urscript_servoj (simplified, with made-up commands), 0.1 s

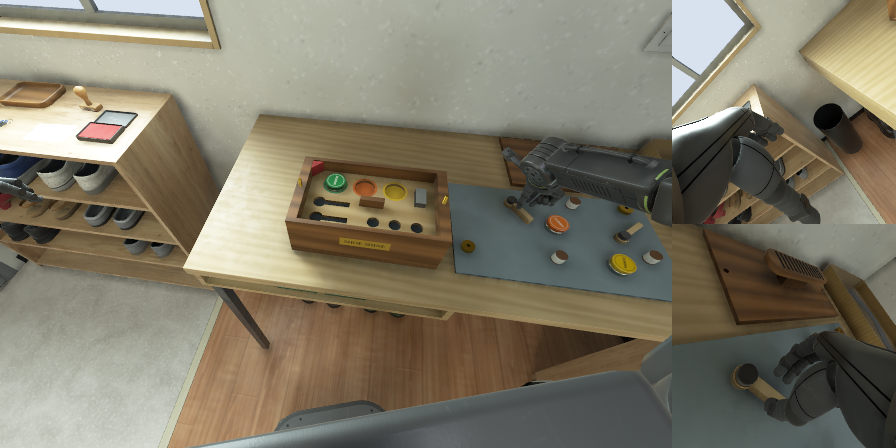R joints 76 62 -107 68 57 -60 100, 525 -548 920, -2 7 -100, 28 -96 -7, 24, tips 12 21 104, 20 57 105, 5 58 105, -8 34 55, -18 33 50. L joints 123 86 -130 93 100 -47 -13, 500 479 1091, 0 0 -100, -97 26 0, 81, tips 13 10 103, 18 -89 104, 3 -90 105, -11 -90 102, -24 -88 86. Torso joints 835. Base. Head -9 54. Camera 125 -11 1495, 57 -9 -81, -15 -99 0
right: servoj([1.3267, 1.0857, -1.8708, 1.1943, 0.9908, -1.0403, 1.7382])
right: rq_move(179)
right: set_thumb([0.012, 0.021, 0.104])
right: set_index([0.020, 0.057, 0.105])
right: set_middle([0.005, 0.058, 0.105])
right: set_ring([-0.008, 0.034, 0.055])
right: set_little([-0.018, 0.033, 0.050])
left: servoj([2.1484, 1.5050, -2.2669, 1.6163, 1.7375, -0.8126, -0.2263])
left: rq_move(0)
left: set_thumb([0.013, 0.010, 0.103])
left: set_index([0.018, -0.089, 0.104])
left: set_middle([0.003, -0.090, 0.105])
left: set_ring([-0.011, -0.090, 0.102])
left: set_little([-0.024, -0.088, 0.086])
set_torso([0.835])
set_base([0.000, 0.000, 0.0000])
set_head([-0.1498, 0.9485])

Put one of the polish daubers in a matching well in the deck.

right: servoj([1.2849, 1.0559, -1.8720, 1.1489, 0.9884, -1.0019, 1.7526])
right: rq_move(201)
right: set_thumb([0.012, 0.025, 0.104])
right: set_index([0.020, 0.054, 0.105])
right: set_middle([0.005, 0.054, 0.105])
set_base([0.000, 0.000, -0.0002])
set_head([-0.1475, 0.9473])
